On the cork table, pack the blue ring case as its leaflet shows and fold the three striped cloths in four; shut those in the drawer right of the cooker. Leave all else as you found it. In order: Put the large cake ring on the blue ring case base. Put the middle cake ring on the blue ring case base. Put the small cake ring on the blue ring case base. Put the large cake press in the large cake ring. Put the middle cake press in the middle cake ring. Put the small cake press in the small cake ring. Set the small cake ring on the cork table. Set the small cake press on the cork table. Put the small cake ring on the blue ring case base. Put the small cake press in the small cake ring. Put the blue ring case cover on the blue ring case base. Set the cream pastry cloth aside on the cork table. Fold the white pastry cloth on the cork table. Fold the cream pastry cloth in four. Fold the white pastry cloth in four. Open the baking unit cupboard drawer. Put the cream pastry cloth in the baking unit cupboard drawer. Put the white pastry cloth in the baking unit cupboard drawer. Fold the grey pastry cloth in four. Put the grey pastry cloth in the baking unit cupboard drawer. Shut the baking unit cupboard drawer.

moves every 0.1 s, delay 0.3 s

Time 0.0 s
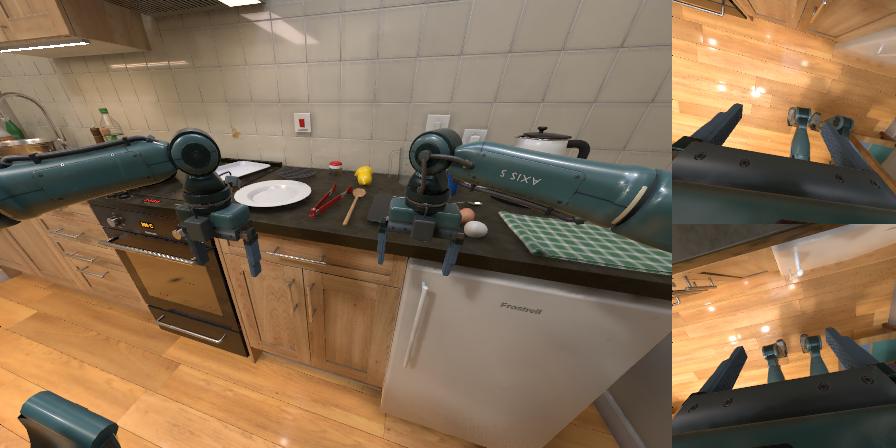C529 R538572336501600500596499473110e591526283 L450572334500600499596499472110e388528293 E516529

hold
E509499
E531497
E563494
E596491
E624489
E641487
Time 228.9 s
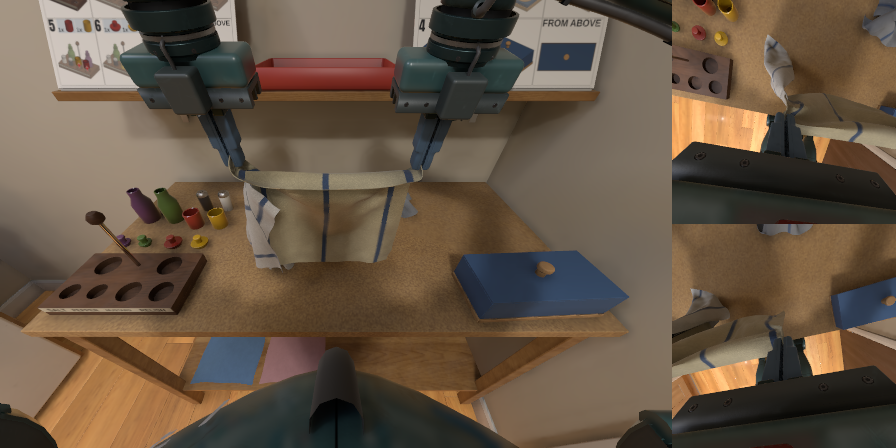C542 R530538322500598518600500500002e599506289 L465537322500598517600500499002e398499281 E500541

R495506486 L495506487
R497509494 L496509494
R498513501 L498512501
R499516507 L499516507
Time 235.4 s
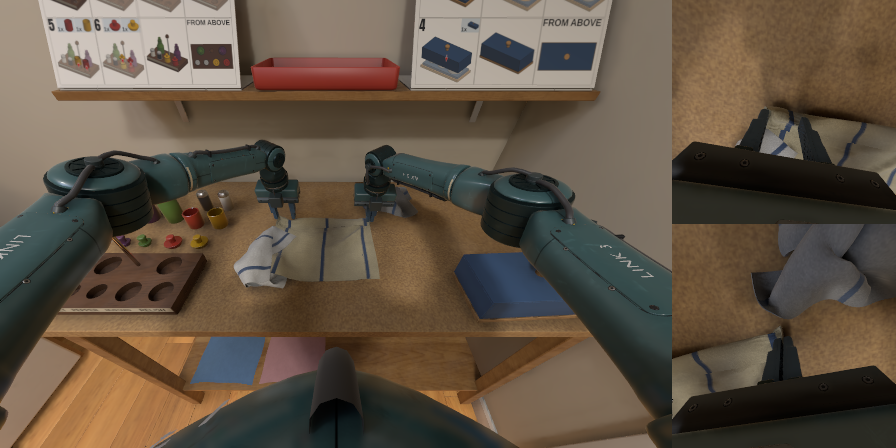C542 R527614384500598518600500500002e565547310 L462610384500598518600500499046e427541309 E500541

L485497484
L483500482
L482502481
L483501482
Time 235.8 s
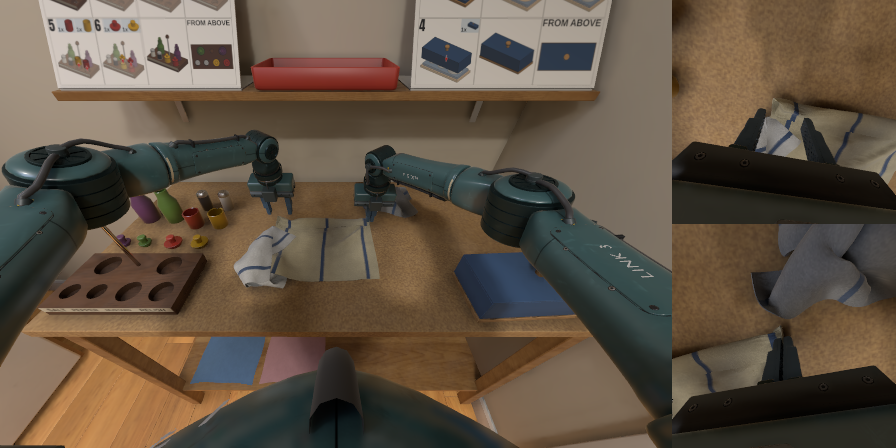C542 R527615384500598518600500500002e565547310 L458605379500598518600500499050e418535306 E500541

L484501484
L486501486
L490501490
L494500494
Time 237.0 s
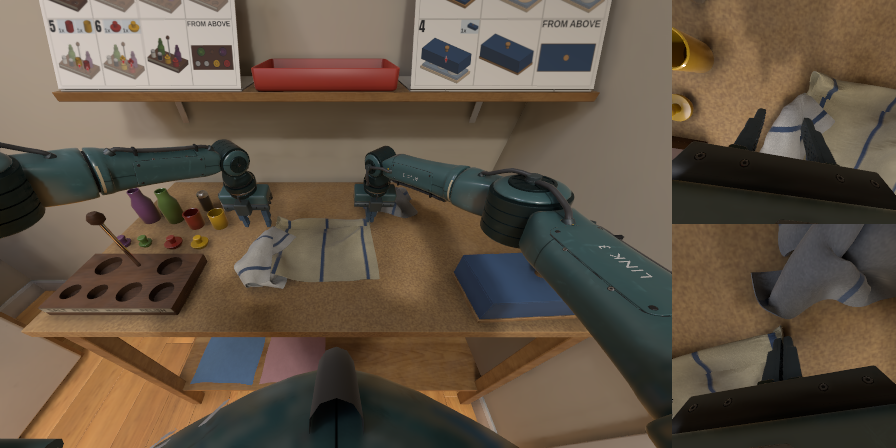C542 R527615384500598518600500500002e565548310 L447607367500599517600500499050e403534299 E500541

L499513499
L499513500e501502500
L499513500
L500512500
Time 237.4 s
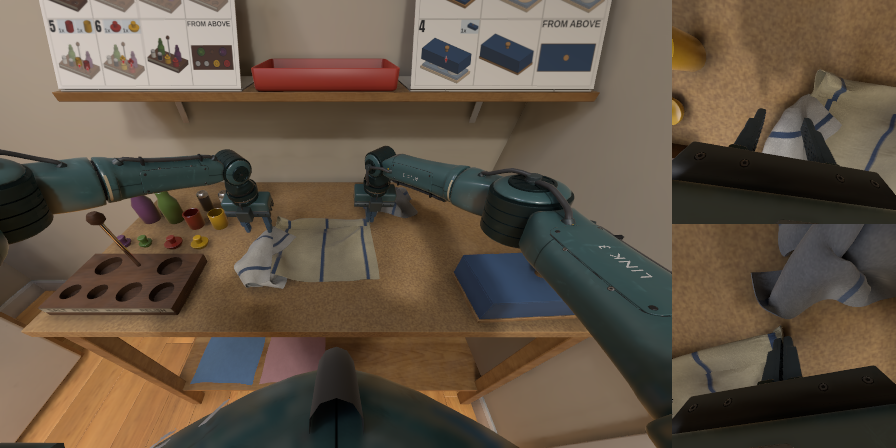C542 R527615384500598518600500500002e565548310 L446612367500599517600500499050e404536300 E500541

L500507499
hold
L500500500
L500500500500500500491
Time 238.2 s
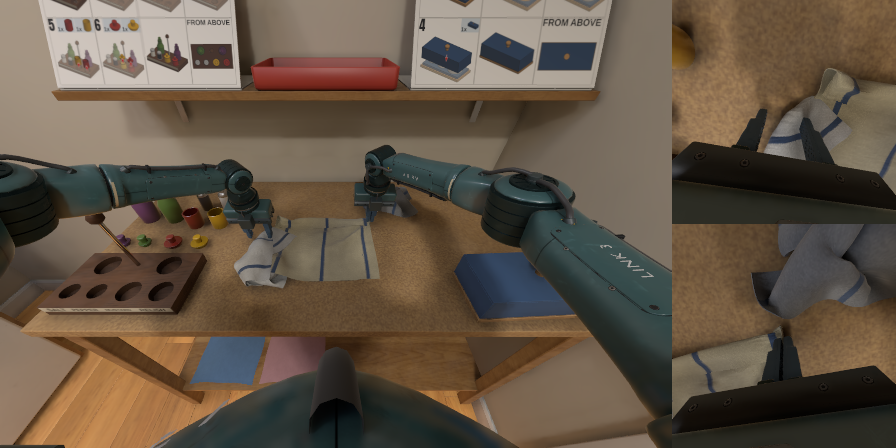C542 R527614384500598518600500500002e565547310 L446617367500599517600500499042e404538300 E500541

hold
L500500500
L500500500500500500492
hold
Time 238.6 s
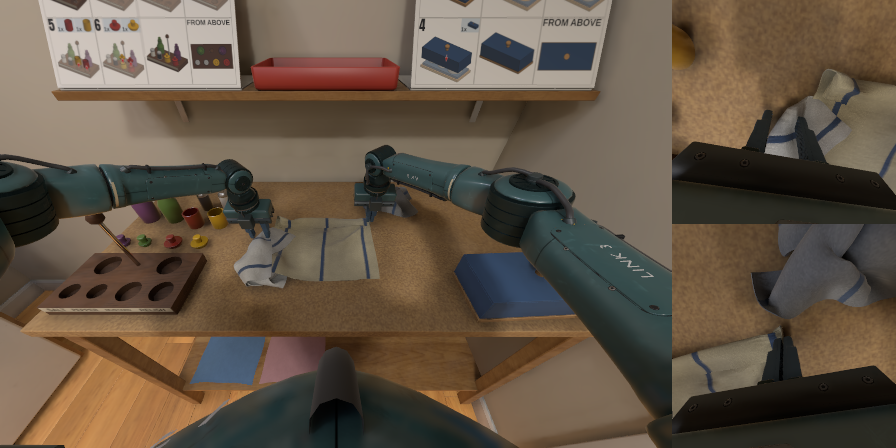C542 R527614384500598518600500500002e565547310 L446617367500599517600500499033e404538300 E500541

L499500500500500500491
hold
hold
hold
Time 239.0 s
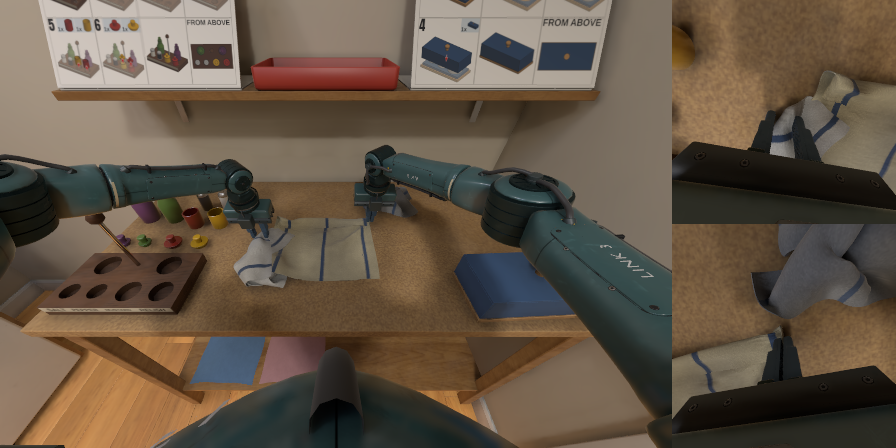C542 R527614384500598518600500500002e565547310 L446616367500599517600500499021e404538300 E500541

L500501500500500501493
hold
L500500500500500500500
hold
L499501500500500500497
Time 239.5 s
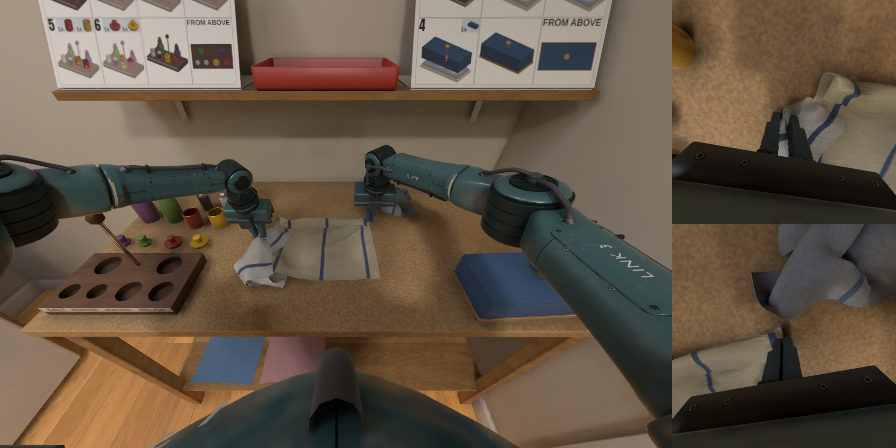C542 R527614384500598518600500500002e565547310 L446617367500599517600500499009e404538300 E500541

L500501500500500500495
hold
hold
hold
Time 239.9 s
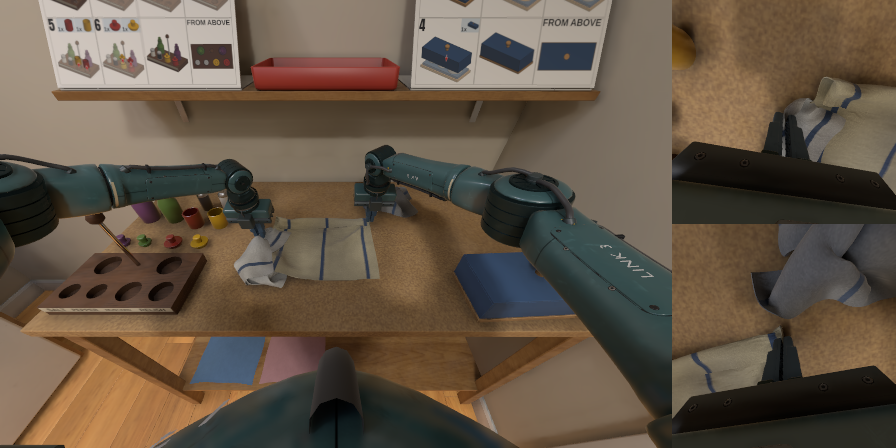C542 R527614384500598518600500500002e565547310 L446616367500598517600500499005e404538300 E500541

hold
L498502500500500500490
hold
hold
hold
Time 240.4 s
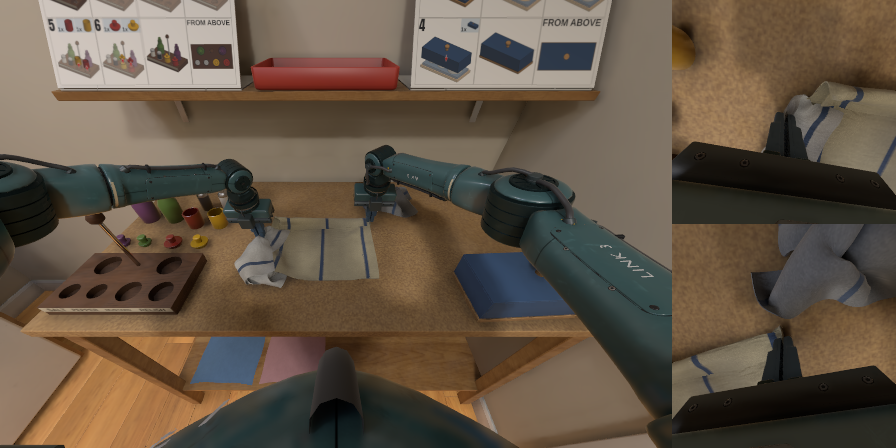C542 R527614384500598518600500500002e565547310 L446616367500598517600500499003e404538300 E500541

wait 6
R501499500 L497498500
L496493500
R502498500 L496490500
R502498500 L496490500
R503498501 L496491500
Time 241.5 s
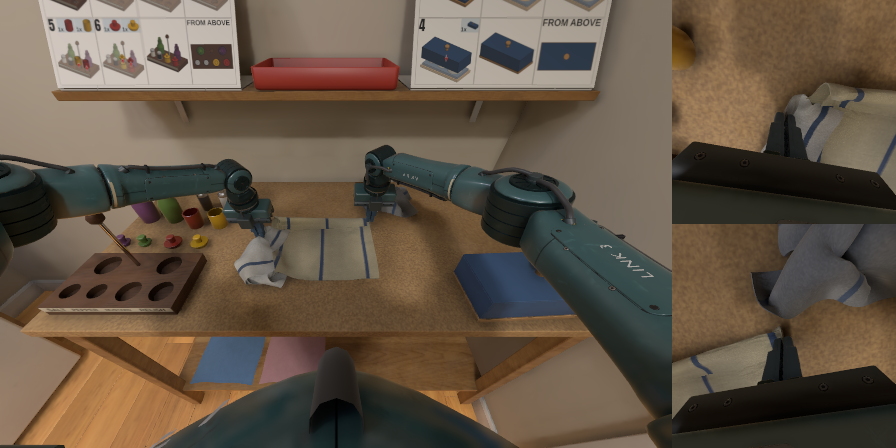C542 R527614384500598518600500500002e565547310 L445616367501598517600500499003e404537300 E500541

R503499500 L495492500
R504499500 L494494500
R504499500 L493496500
R505499501 L492498500
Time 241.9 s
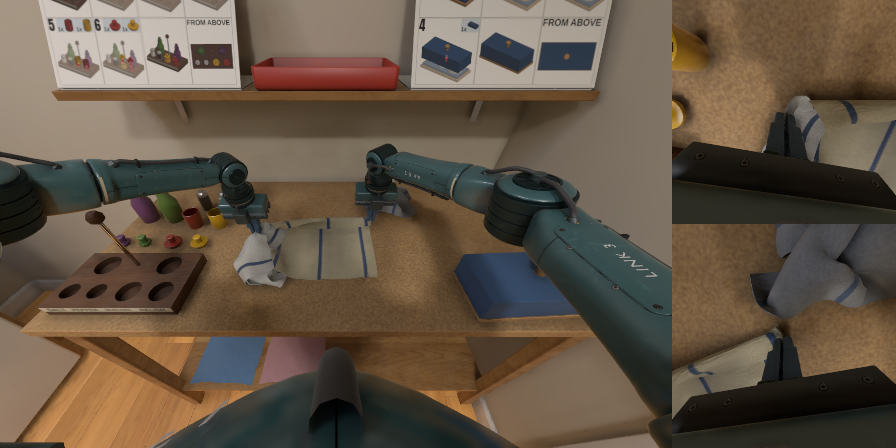C542 R528613384500598518600500500002e566547310 L444612367501598517600500499003e402536299 E500541

R506500500 L491499500
R507500500500501499500 L491499500
R508500501 L490499500
R508500501 L489500500
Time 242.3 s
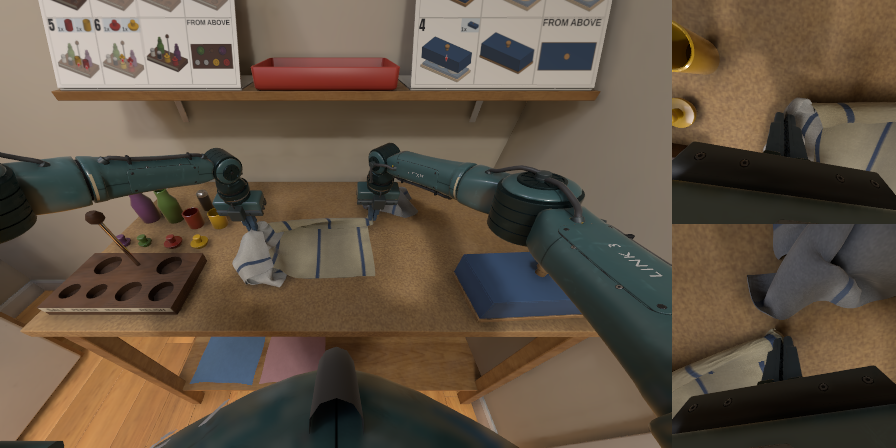C542 R529613384499598518600501500002e568547310 L441610367501598517600499499003e400535297 E500541

R509501501 L488500500
R510501501 L487500499
R511501501 L487500499
R512501501 L487500500
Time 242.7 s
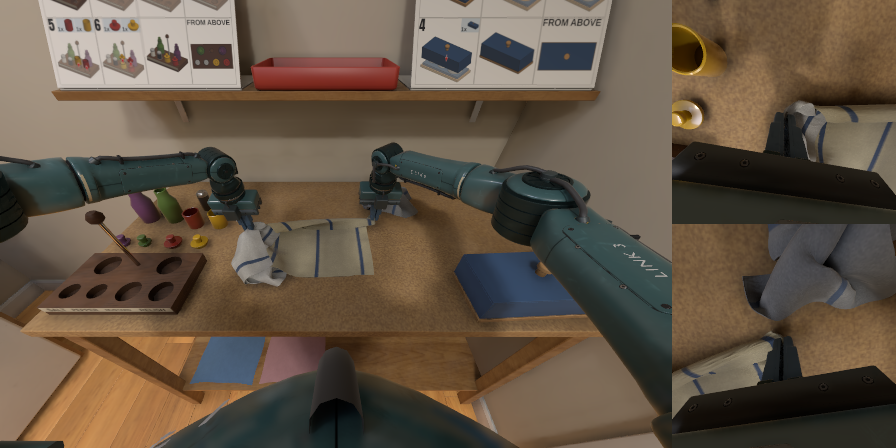C542 R531613383499598517600501500002e569546309 L439610367502598518600498498003e399535296 E500541

R512501501 L487500500
R512501502 L487501499
L488501499
hold
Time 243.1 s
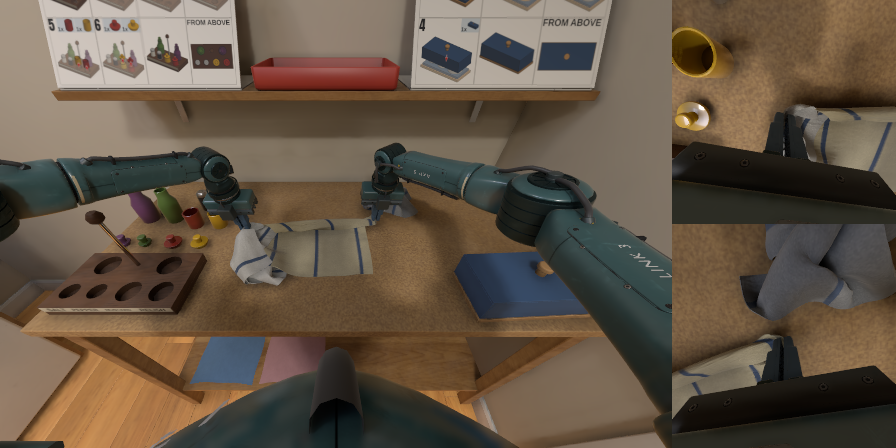C542 R532613383498598517600502501003e571546309 L437609367503598518600497498004e397535295 E500541

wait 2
R513501502
R515501502 L489502499
R516501502
R516501502
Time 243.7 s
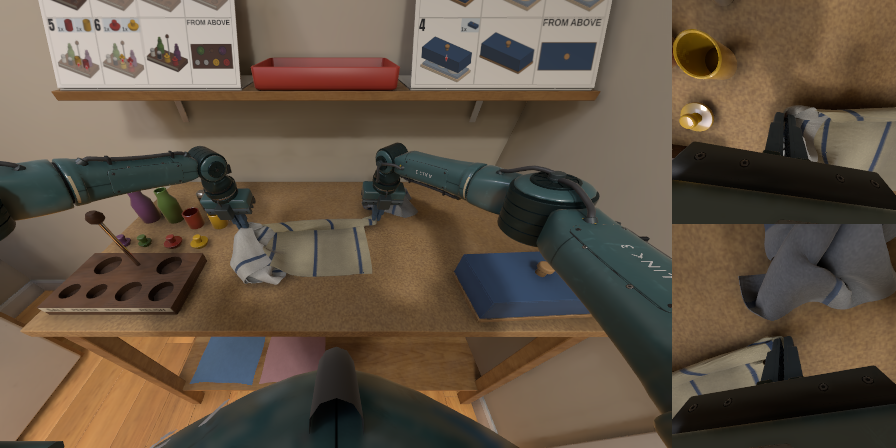C542 R532613383497598517600503501003e571546309 L436609367504598518600497498004e397536295 E500541

L489501500
R514501503
hold
L488502499
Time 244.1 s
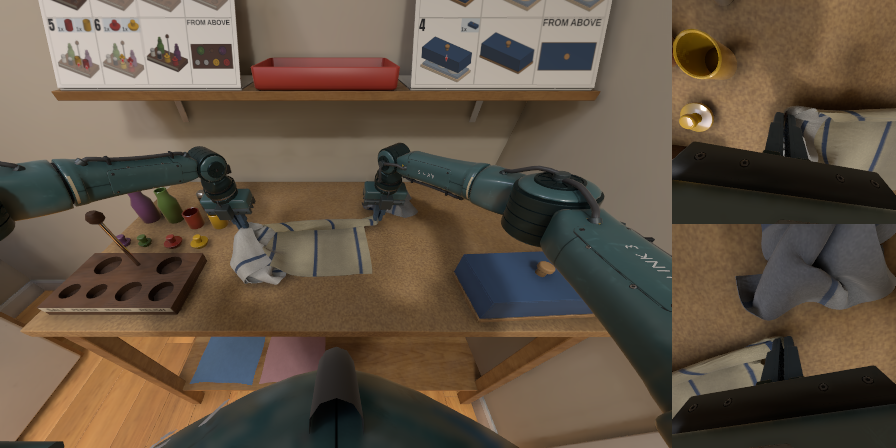C542 R533613383497598517600503501004e573546309 L436609367504598518600497497004e397536295 E500541

R514502502 Le501495501
R516502502
R518502503 L488501499
R518502503
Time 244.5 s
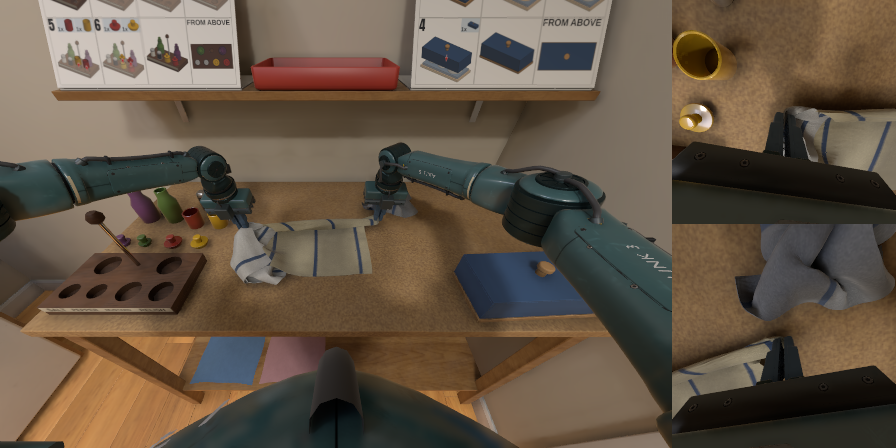C542 R533613383496598517600503501004e573546309 L436609367504598518600496497004e397536295 E500541

R518501503 L486501499
R518501503
hold
hold
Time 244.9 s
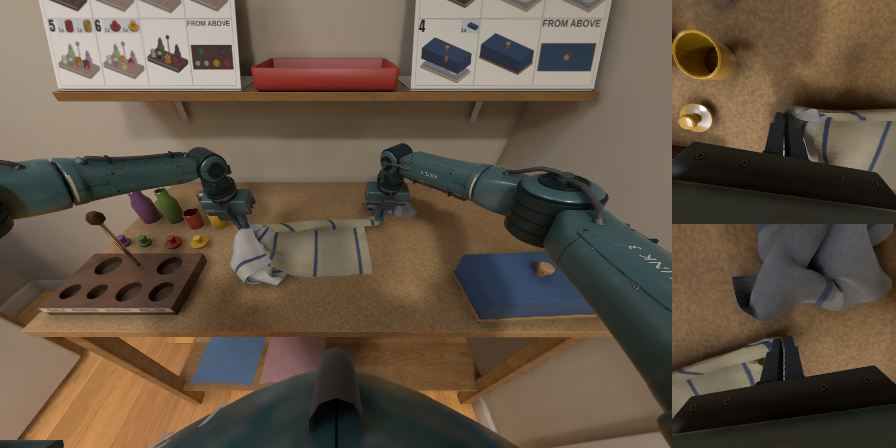C542 R534613383496598517600504502005e574547309 L436609367504598518600496497004e397535295 E500541

R516502503
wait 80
R511500503 L495500500
R505499503 L503499500
R501498503 L508497499
R497497502 L511496499
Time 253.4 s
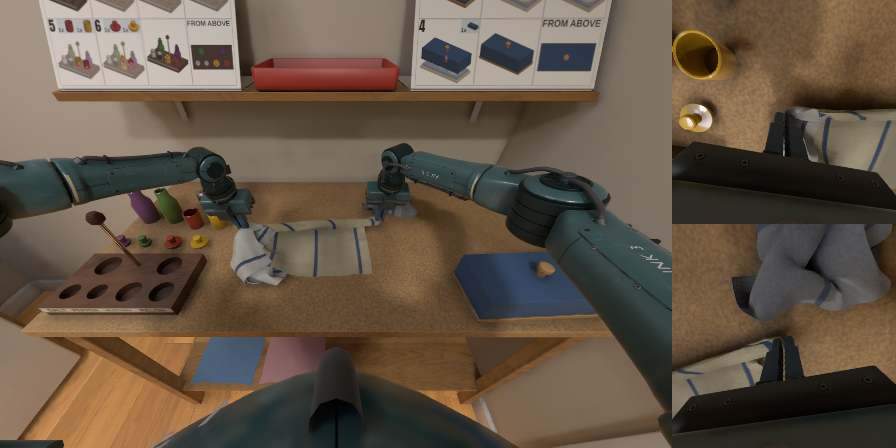C542 R534613383496598517600504502005e574547309 L436609367505598518600496497004e397535295 E500541

R496495500 L512494498
R494493497 L513492497
R494489492 L514488494
R494484488 L512484491
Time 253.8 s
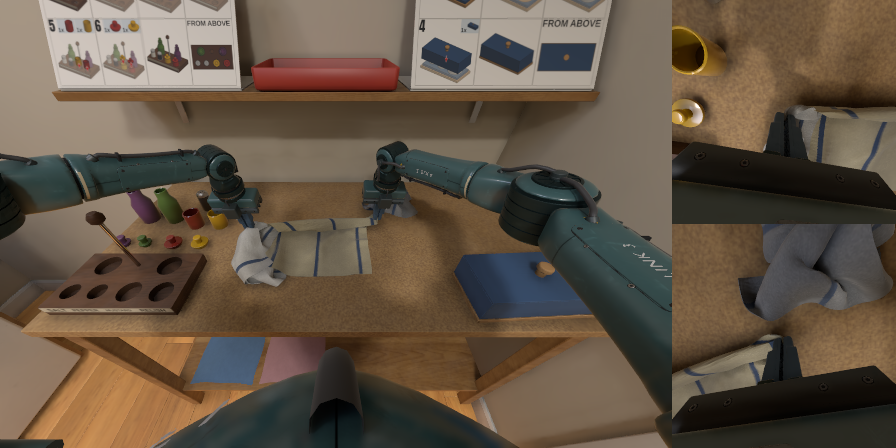C542 R532612383498598517600502500002e571546309 L441608367502598517600498499003e400534297 E500541

R496481484 L510481489
R498480482 L509479488
R498479482 L509478487e498485496
R498479481 L509478487
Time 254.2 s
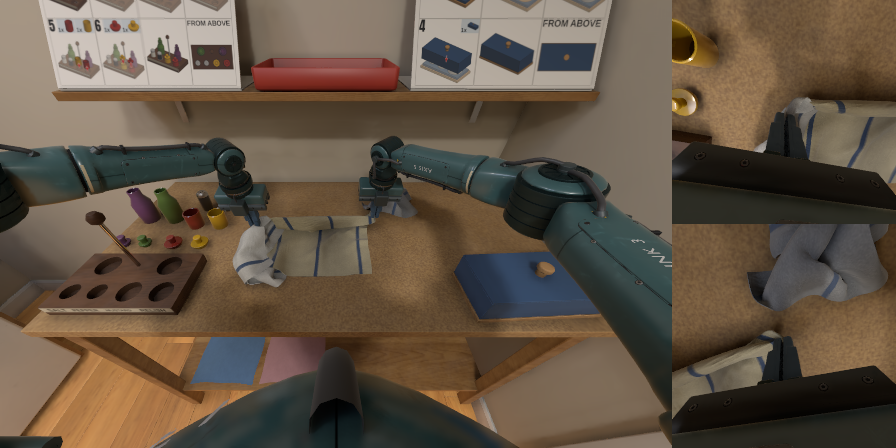C542 R530606380501598518600500499002e574541309 L447602364500598517600500499003e400531297 E500541

R498479481 L509478487
R498479482 L509478487500500500500
R498479482e511486495 L508479487
R498480481e510485495 L508479488
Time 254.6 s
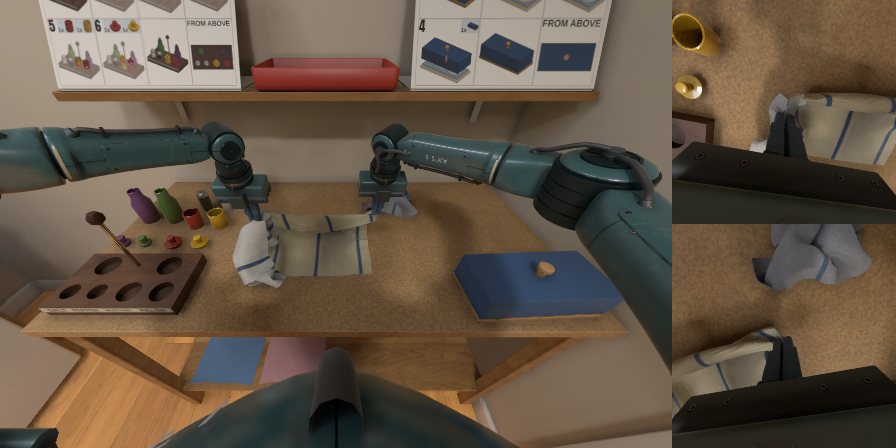C542 R529598373500598518600500499002e580537307 L450594359500598517600500499003e399526295 E500541

R498480481 L508478487
R498479482 L509478487
R498479482 L509479487
R498480482 L509479487
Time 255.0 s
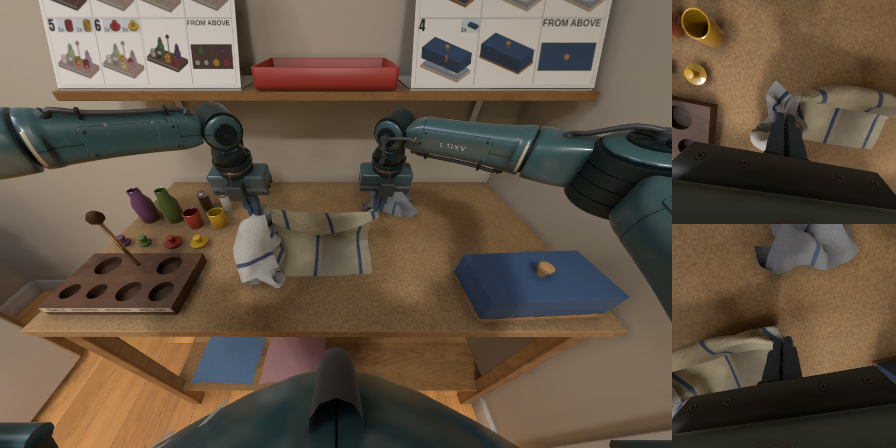C542 R528588364501598518600500499002e586530305 L454583353500598518600500500003e398521293 E500541

R499482484 L508481489e502487496
R499484486 L506484490
R499488490 L504488493
R499493494 L502492496
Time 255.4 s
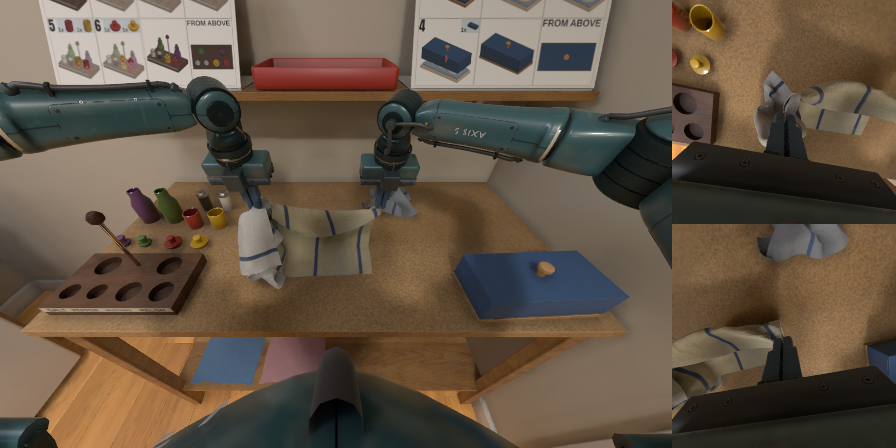C542 R527581357501598518600500499002e589526303 L457575348500598517600500500003e398518292 E500541

L501497498
hold
R500500500
hold
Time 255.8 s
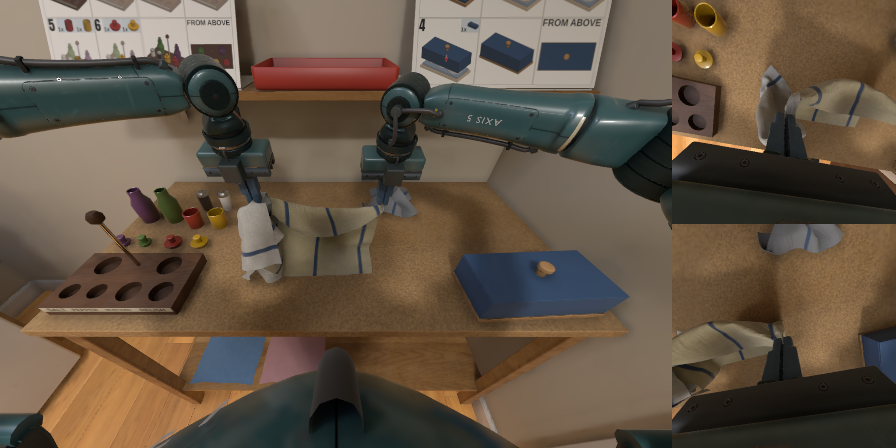C542 R527575353501598518600500499002e590523302 L459570345500598517600500500003e399514291 E500541

hold
hold
hold
hold
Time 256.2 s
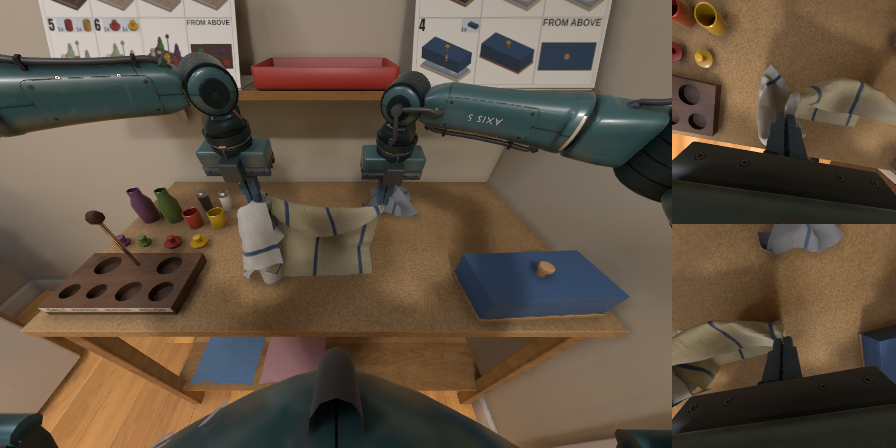C542 R527575352501598518600500499002e590523302 L459570345500599517600500500003e399514291 E500541

hold
hold
hold
hold
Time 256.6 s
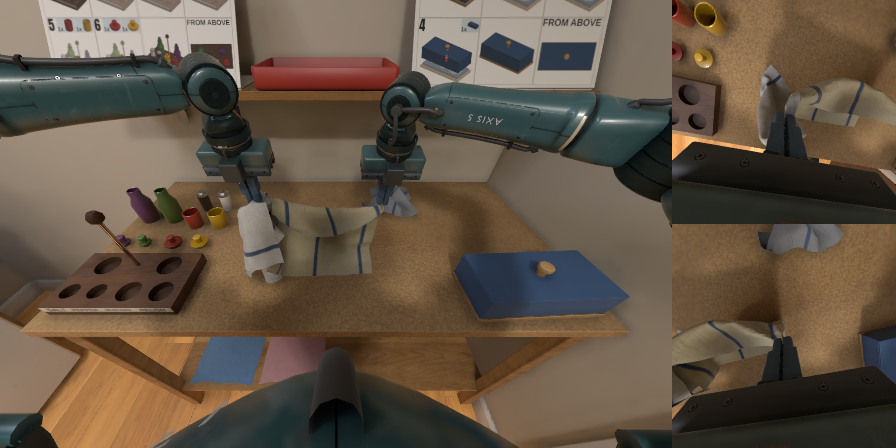C542 R527575352501598518600500499002e590523302 L459570345500599517600500500003e399514291 E500541

hold
hold
R500501499 L501499499500507501500
R499503498 L503499498499515502500
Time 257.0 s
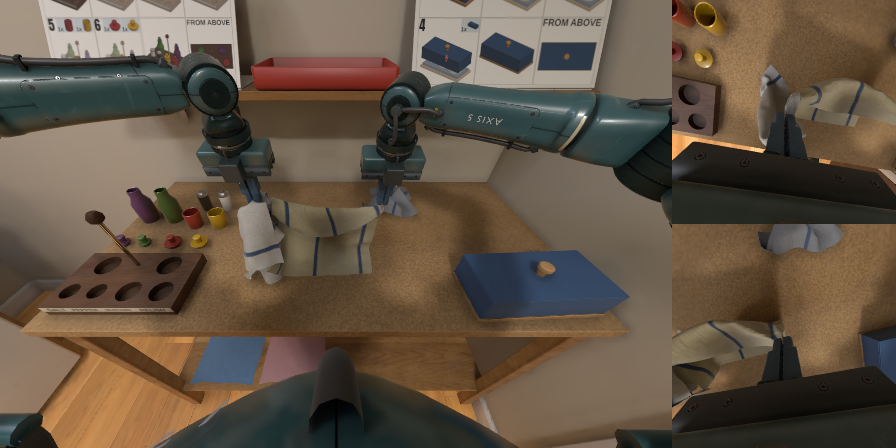C542 R527575352501598518600500499002e590523302 L459570345500599517600500500003e399514291 E500541

R499504497 L503498497499518502500
R499504497 L503498497499518502500
R499504497 L502498497499517502500
R499504497 L503499497499517502500
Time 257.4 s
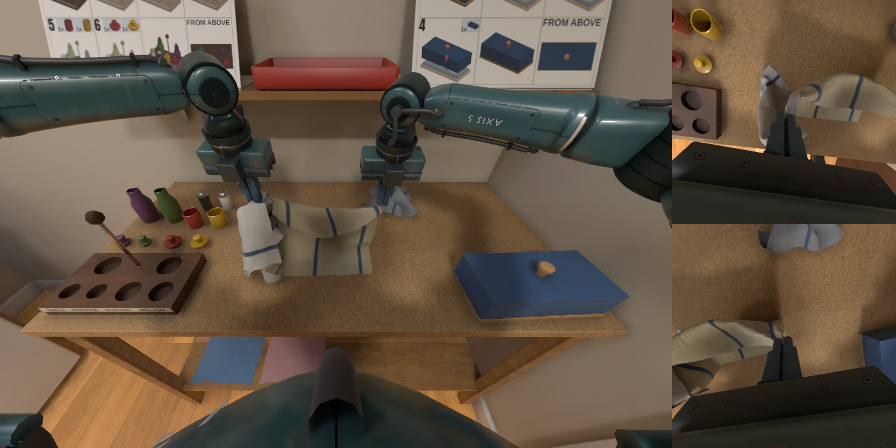C542 R527575352501598518600500499002e590524302 L460569344501599517599501489003e399514291 E500541

R500504497 L503498497499518501500
R500504497 L503498497498518501500
R499504497 L502498497498517502500e502498501
R498504497 L503499497499518502500
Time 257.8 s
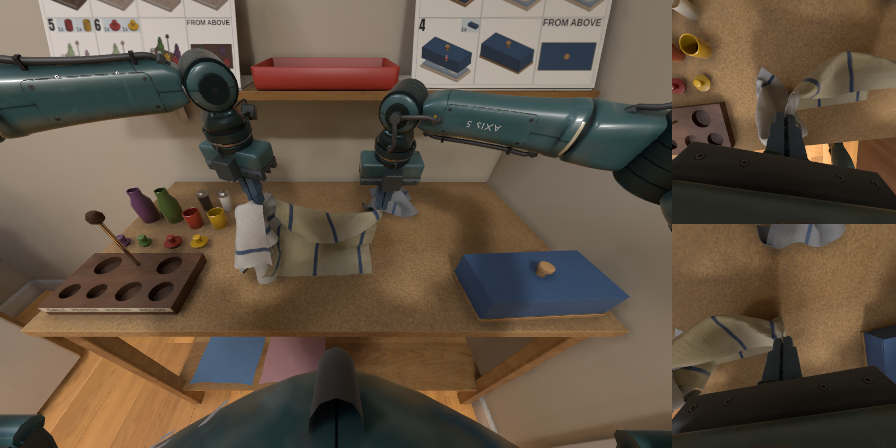C542 R526577351501598518600500499002e591524302 L461569343502599515593503464003e399515291 E500541

R499504497 L503498497499518502500
R499504497 L502499497499517502500
R499504497 L502499497499517502500
R499504497 L503499497499518501500
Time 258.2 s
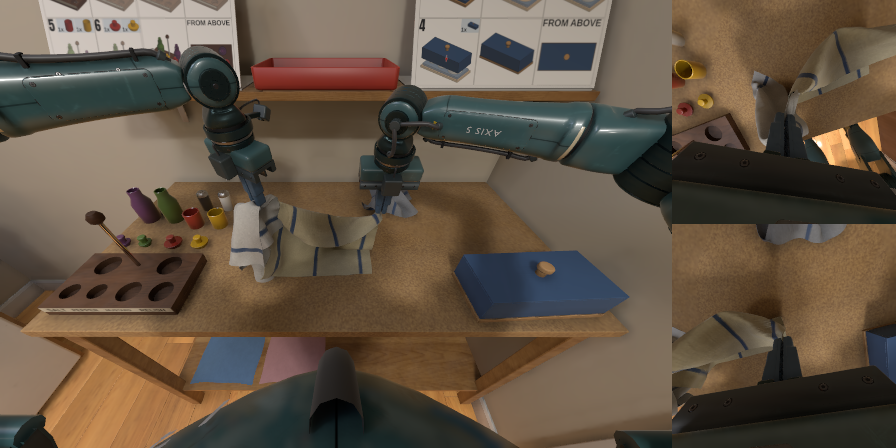C542 R526579349501598518600500499002e591525302 L462568342504599511578504438003e399516292 E500541

R499503497 L503498497499518501500
R499503497 L502498497499517502500
R499504497 L502498497498517502500e503498501
R499504498 L503498497498518502500
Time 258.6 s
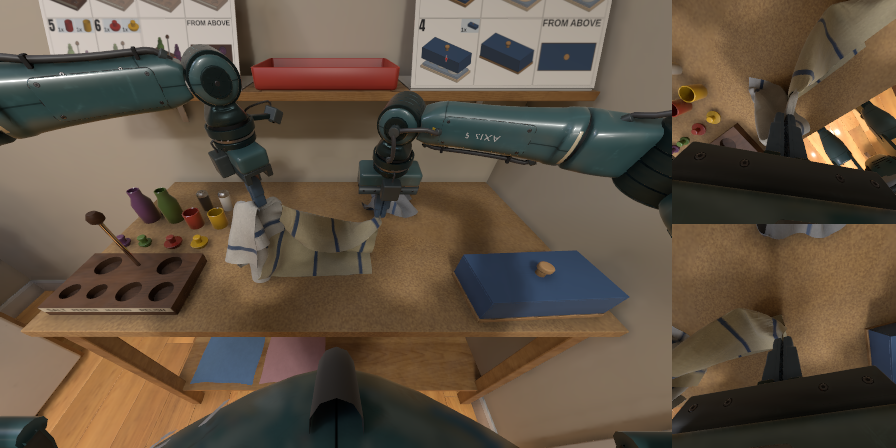C542 R525581348501598518600500499002e592526302 L463568340504599509562505422003e399516292 E500541

R499504498 L503498497499518502500
R499503497 L502498497499518502500
R499504497 L502498497499517501500
R499504497 L502498497499517501500
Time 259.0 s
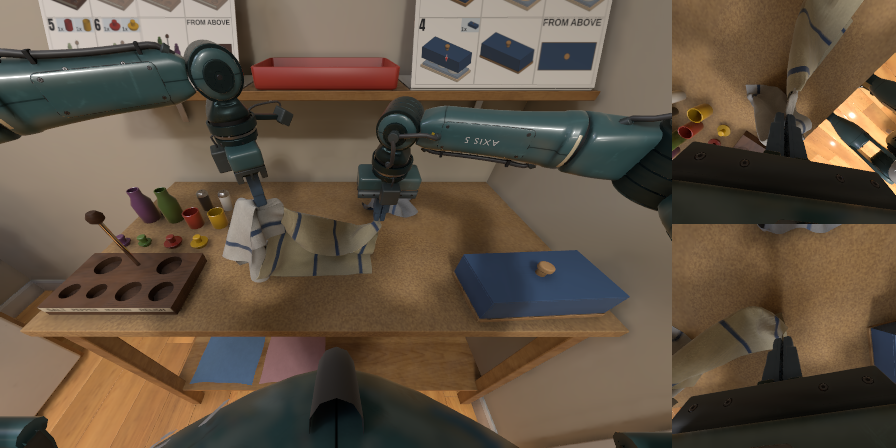C542 R525582347501598518600500499002e592526302 L465566339504600506537504407003e401516293 E500541

R499504497 L502499497499518502500
R499503497 L502499497499518502500
L503498497499517502500e504497502
R500501499 L502498497499517502500
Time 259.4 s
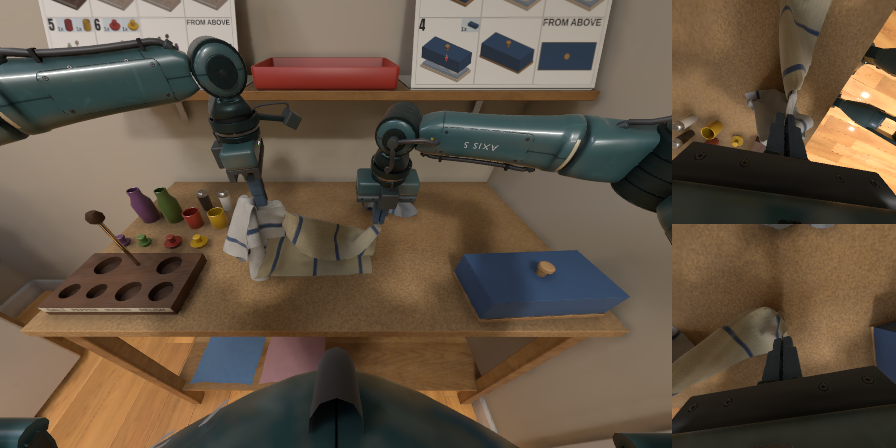C542 R525584346501598518600499499002e592527302 L465566338503600503512503401003e402517294 E500541

L502498498499518502500
L501499498498517501500
L501499498499510501500
hold
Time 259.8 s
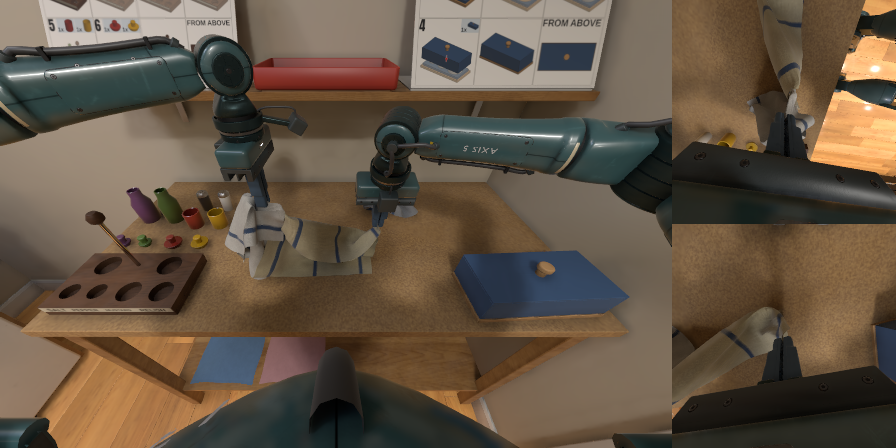C542 R524585345501598518600500499002e592527302 L466565337501600502489502401003e403516295 E500541

L501500500500501500500
L500500500
hold
hold
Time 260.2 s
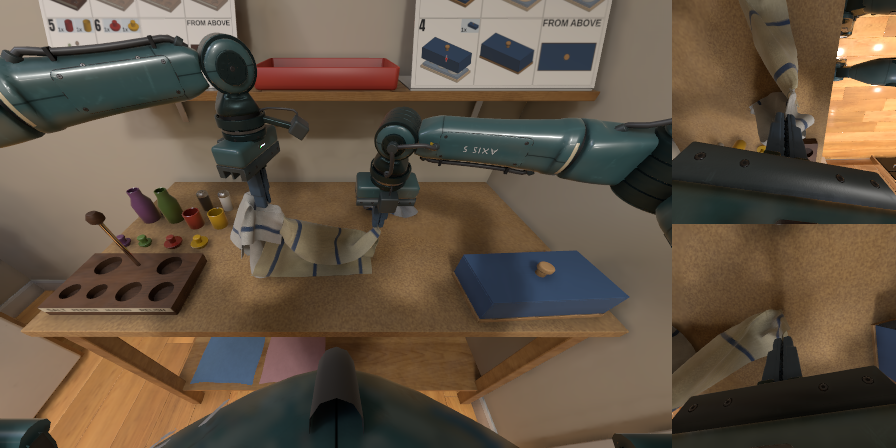C542 R524585345501598518600500499002e592527302 L467565336500600500474500404003e404517296 E500541

hold
hold
hold
hold
